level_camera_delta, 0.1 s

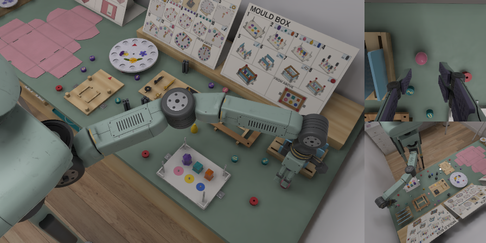R 335 904 440, -2 100 -1, -63 -1 -78, 50. Base. Camera 987, 0 81 58, 100 0 0

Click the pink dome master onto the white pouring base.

R516516499501500498500 B500500500
